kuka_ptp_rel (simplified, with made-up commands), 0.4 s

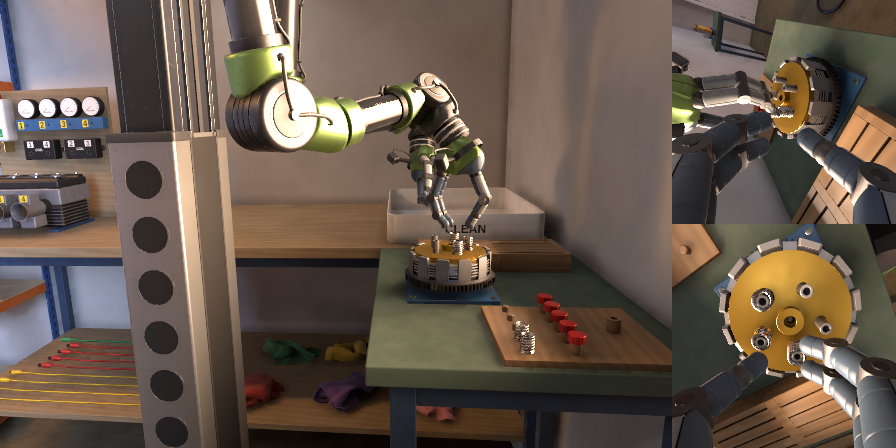R joints -49 2 98 -39 -88 -109, 406 46 982, 0 -1 -100, -90 43 -1, 26, tips 0 -22 145, 12 21 147, -12 21 147. L joints 23 -13 110 20 -108 -97, 362 173 1015, 9 -87 -48, -20 46 -87, 21, tips 0 20 145, 12 -18 146, -12 -18 146. Torso joints 810. Base. Camera 296 -873 1167, -13 97 -20, 99 12 -3

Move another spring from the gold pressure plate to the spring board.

R: PTP_REL {A1 -0.68, A2 0.44, A3 -0.52, A4 0.01, A5 -0.17, A6 0.33}
L: GRIP(20.8)
